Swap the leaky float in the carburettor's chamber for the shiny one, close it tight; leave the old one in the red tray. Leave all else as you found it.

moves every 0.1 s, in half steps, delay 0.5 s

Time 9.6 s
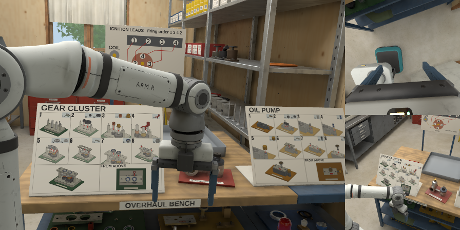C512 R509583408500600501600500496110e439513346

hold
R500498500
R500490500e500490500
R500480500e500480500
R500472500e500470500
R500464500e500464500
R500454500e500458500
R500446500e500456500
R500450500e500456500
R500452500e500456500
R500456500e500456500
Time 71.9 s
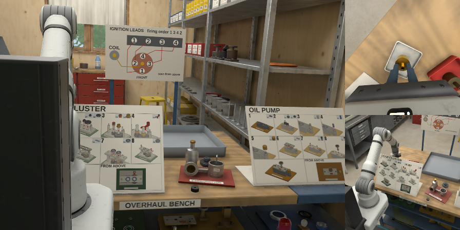C512 R396608553500600500546500589022e416489485

R500500500
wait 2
R504476500
R514454501
R546444501
R580452502
R602464505
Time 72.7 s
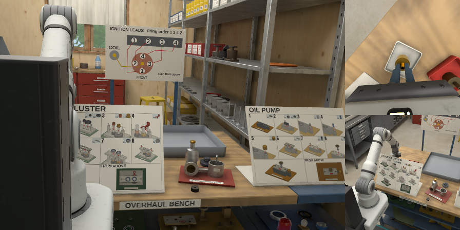C512 R396608553500600500546500589012e416489485

R610472506
R612476506
R612480504
R614482504
R614482506
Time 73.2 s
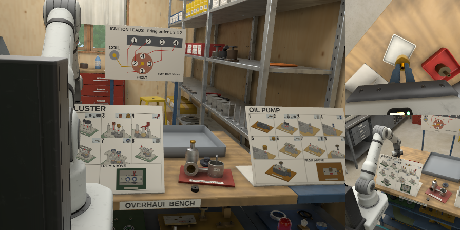C512 R407597554500600500546500589012e424482481

R614482506
R612484506
R612484504
R614484504
R614484500
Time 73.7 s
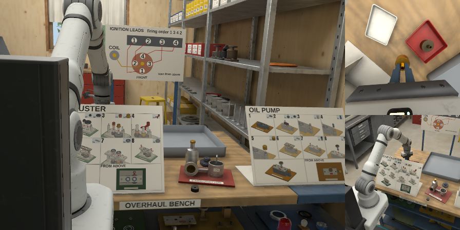C512 R437592555500600500546500589012e439479480

R615484496
R613484492
R611486486
R612486478
R610486472500500500500
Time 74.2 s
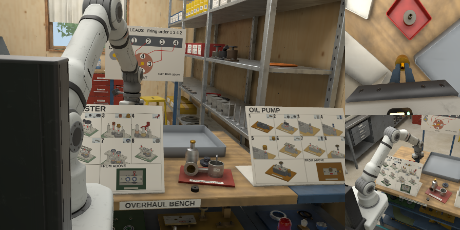C512 R466588557500600500546500589012e453480479

R607486464
R606488456
R602488447
R597488441
R593490437
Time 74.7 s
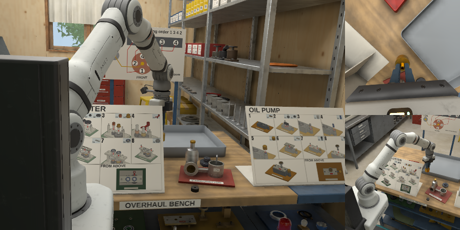C512 R496584554500600500546500589012e467482477

R591494432
R591500432
R587504434
R568514449
R545520467
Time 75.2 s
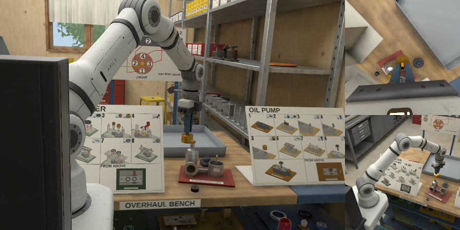C512 R522581541500600500546500589012e479481469

R521516486
R508506495
hold
hold
hold
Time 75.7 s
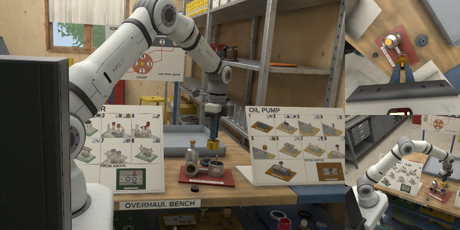C512 R543583526500600500546500589012e488483463

R500506500
R500512500
R500518500
R500522500
R500530500
R500540500
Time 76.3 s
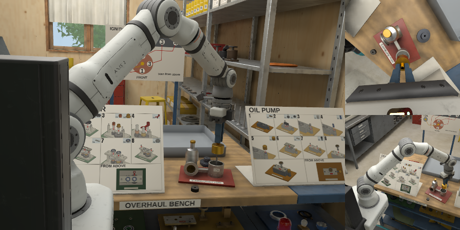C512 R545584525500600500546500589012e489483463

R498550500
R498554500
R500550500
R500544500
R500530500
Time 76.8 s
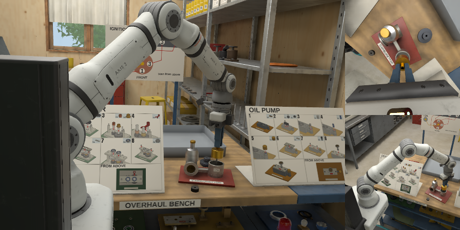C512 R545590525500600500546500589012e491486465

R500518500
hold
R500504500
hold
hold
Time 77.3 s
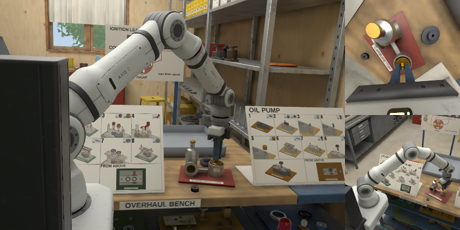C512 R545603525500600500546500589012e493492468

R500500500
hold
hold
hold
R500500500500500500511
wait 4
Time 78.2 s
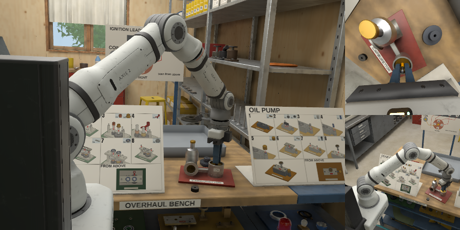C512 R545604525500600500546500589012e494492468

hold
R500470500
R500444502
R497442518500502500500
R493466540500504500518
R489500571500506500500
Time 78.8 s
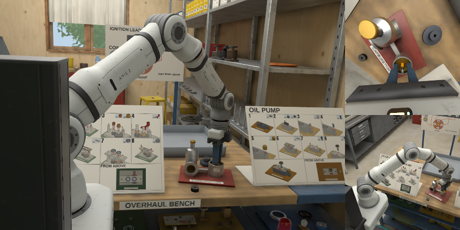C512 R545604525500600500546500589023e494492468

R485528593500508500500
R482546603500510500500
R485552597500510500500
R489548573
R492540548502504500500
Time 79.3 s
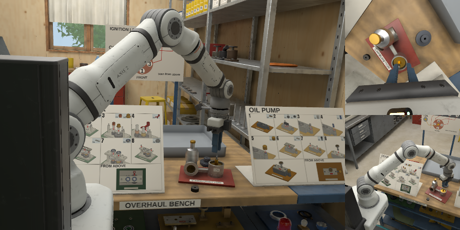C512 R544595533500600500548500588029e491491470

R496524524502504500500
hold
hold
hold
hold
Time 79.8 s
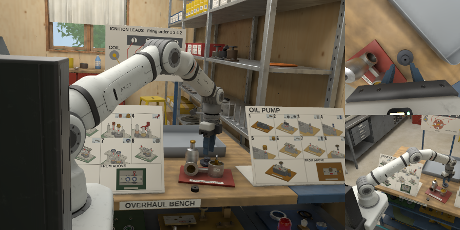C512 R540606554500600499554501584041e491511483

R500524500500500500496
R500544500
R500544500
R500522502
R500508500
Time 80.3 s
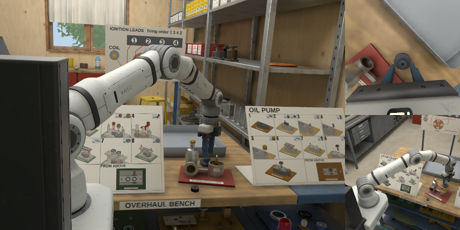C512 R540608555500600500555500584041e491512484

hold
hold
R500502500500500500482
hold
hold
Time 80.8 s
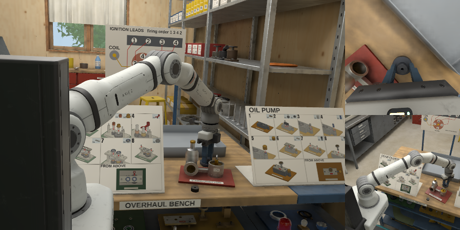C512 R540615555500600500555500584037e492517485

hold
hold
hold
hold
hold
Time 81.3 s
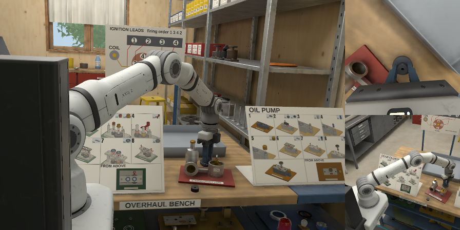C512 R540615555500600501555499584027e492516485

R500472494
R503440488
R506414468
R508412446
R511420427
R512432415
R515444407
R515456409
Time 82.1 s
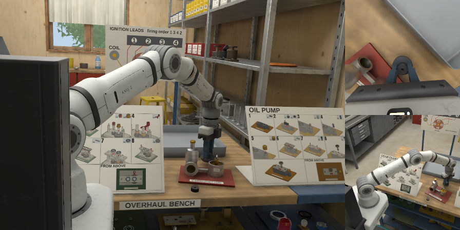C512 R541605552500600500555500584026e491509482

R511482429
R507506454
R503512480
R500506494
hold
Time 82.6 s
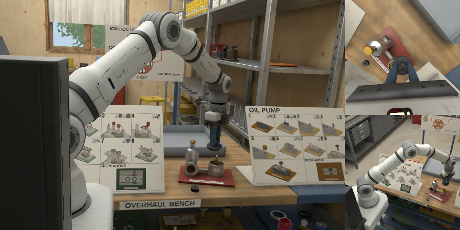C512 R544588531500600501555499584026e490488467

hold
hold
R500528500
R500552500
R500554500
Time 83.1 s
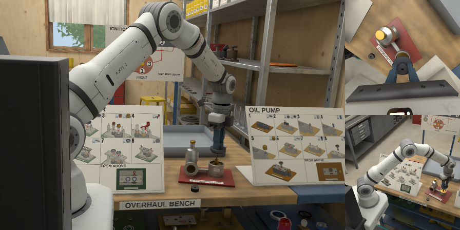C512 R545589525500600500555500584026e490485464

R500532500
R498518498
R500514500
R500514502
R500512500
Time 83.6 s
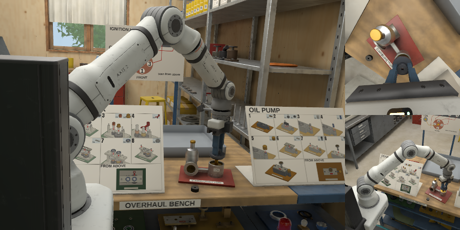C512 R545598525500600500555500584026e492489466

hold
hold
R500502500
hold
hold
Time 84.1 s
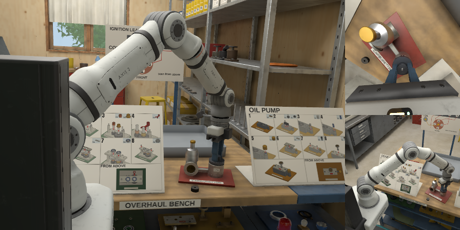C512 R545602525500600500555500584026e493491468

R500500500
R500498500500500502511
hold
R500498500500500500500
hold
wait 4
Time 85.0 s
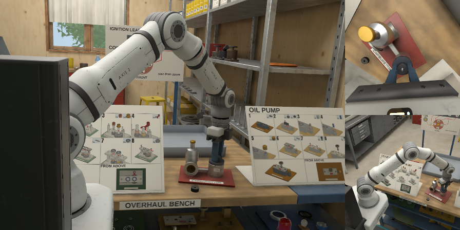C512 R545602525500600500555500584031e493491468

R500476500
R498454496500500500503
R485454481
R471474460
R456500439
R447518424
R442532418
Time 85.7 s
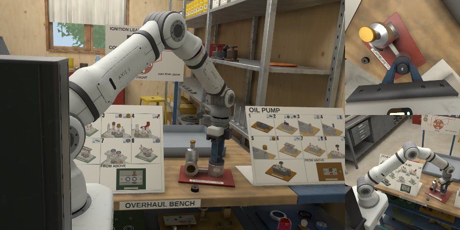C512 R545599525500600500555500584037e492488466

R442540420
R447550426
R455558436
R469556458
R484546479
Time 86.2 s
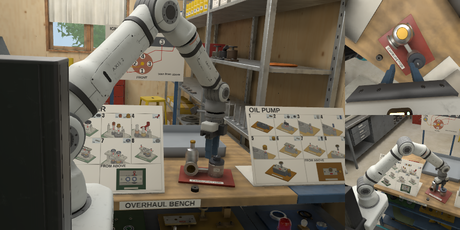C512 R536597511500600501555499584040e486477458

R494528494
R498512498
hold
hold
hold
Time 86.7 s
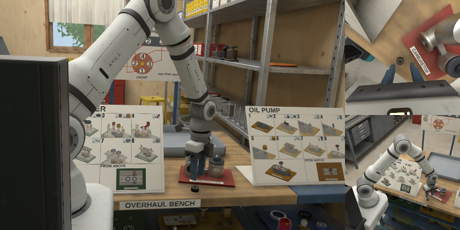C512 R525610495500600500555500584040e486476457

R502516498500500500496
R502530498
R502530498
R500518500
R498508500
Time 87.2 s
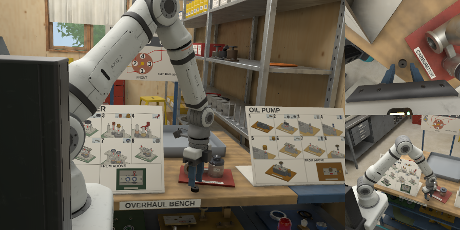C512 R524613495500600500555500584040e487477457

hold
hold
R500500500500500500485
hold
hold
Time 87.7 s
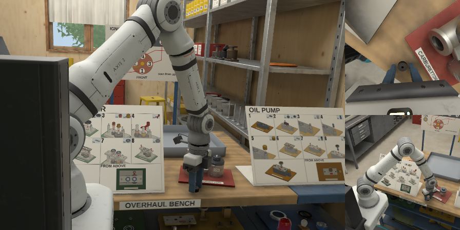C512 R524618495500600500555500584036e490480459

hold
hold
hold
hold
hold
R507472511
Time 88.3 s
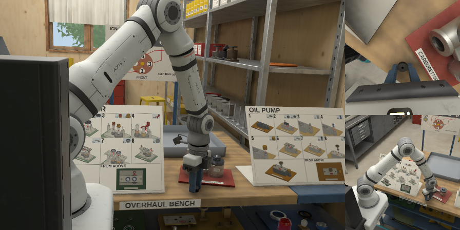C512 R524618495500600500555500584026e490481459

R516446523
R531430542
R544432559
R553434572
R555438576
R555442576
R553450574
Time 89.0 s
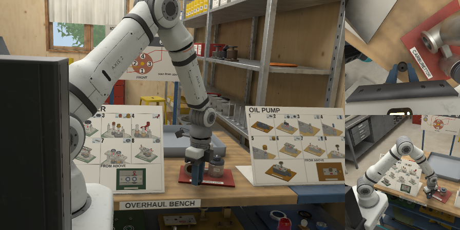C512 R527609499500600500555500584025e487478458

R544466561
R531484544
R516496523
R507500509
hold
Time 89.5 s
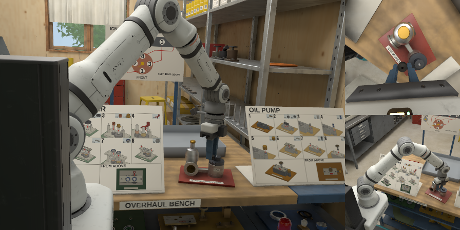C512 R541594519500600500555500584025e489482462

hold
hold
R500512500
R500524500
R500526500
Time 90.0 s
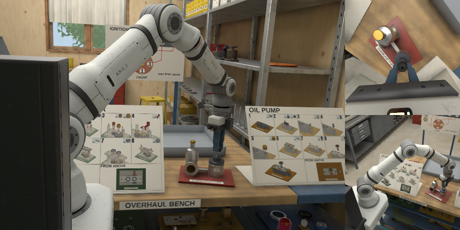C512 R545592525500600500555500584025e491486465

R500516500
hold
R500502500
hold
hold
R500502500500542500500
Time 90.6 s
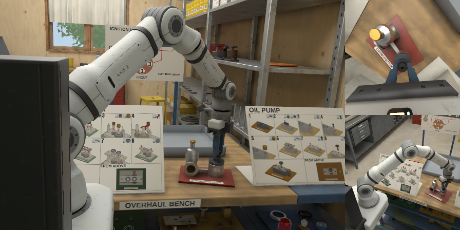C512 R545596525500600500555500584025e492488466

R500502500500586500500
R500502500500608500500
R500502500498610500500
R500502500498610500500
R500502500500608498500
R500502500500608498500
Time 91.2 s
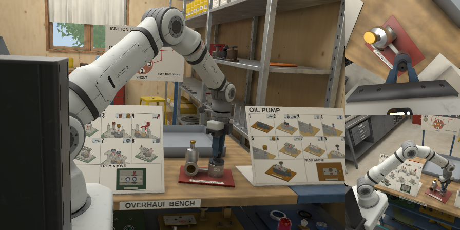C512 R545596525500600500576500565025e492488466

R500502500500608500500
R500502500500608500500
R500502500498608500500
R500502500498608500500
R500502500500610498500
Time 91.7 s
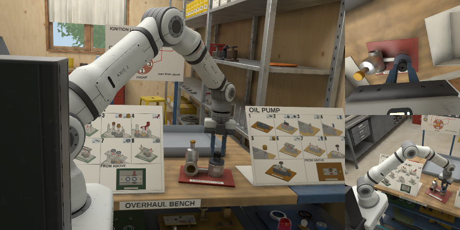C512 R545596525500600500596500473025e492488466

R500502500500610498500
R500502500500608500500
R500502500500608500500
R500502500498608500500
R502502500498608500500
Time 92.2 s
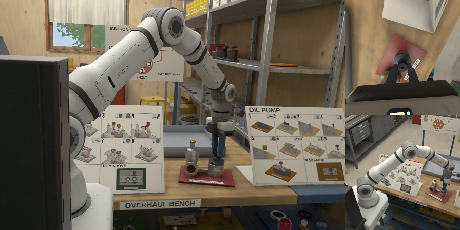C512 R545596525500600500532500405025e492488466

R502502500498608500500
R502502500500608498500
R502502500500608498500
R502502500500608500500
R502502500500610500500
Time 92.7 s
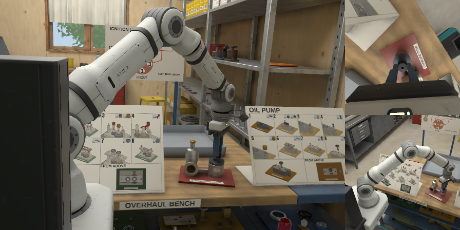C512 R545596525500600500440500420025e492488466

R502502500498610500500
R502502500498602500510
R502502500500564498508
R500502500500526498500
hold
